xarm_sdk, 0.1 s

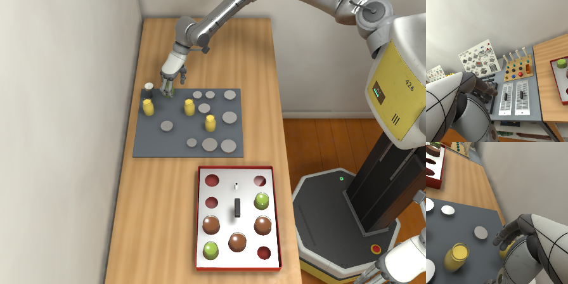R 704 -426 118, -1 1 -100, 80 60 0, 61, tips 12 12 134, 26 89 136, 6 89 135, -11 43 71. L 384 448 362, 0 0 -100, -95 -30 0, 104, tips 9 10 133, 25 -112 135, 6 -113 135, -11 -113 131. Base. Camera 809 595 1268, -13 -54 -83, -97 24 0
right.set_servo_cartesian([704.3, -425.6, 117.6, -180.0, -0.5, 127.1])
right.set_gripper_position(501)
right.move_thumb(12.2, 12.1, 134.3)
right.move_index(25.6, 89.5, 135.6)
right.move_middle(6.4, 89.4, 135.4)
right.move_ring(-10.6, 43.5, 71.2)
left.set_servo_cartesian([384.0, 447.9, 362.1, 179.9, -0.1, -72.7])
left.set_gripper_position(850)
left.move_thumb(8.8, 9.9, 133.1)
left.move_index(24.9, -112.5, 134.8)
left.move_middle(6.5, -112.6, 135.3)
left.move_ring(-11.4, -113.2, 131.3)
base.move(0.0, 0.0, 0.0)

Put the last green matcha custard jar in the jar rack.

right.set_servo_cartesian([723.8, -476.9, 109.4, -179.9, 0.1, 126.1])
right.set_gripper_position(502)
right.move_thumb(12.6, 12.1, 134.4)
right.move_index(25.4, 89.3, 135.6)
right.move_middle(6.4, 89.3, 135.3)
right.move_ring(-10.6, 43.6, 70.9)
left.set_servo_cartesian([384.0, 448.0, 362.1, 179.8, -0.1, -72.7])
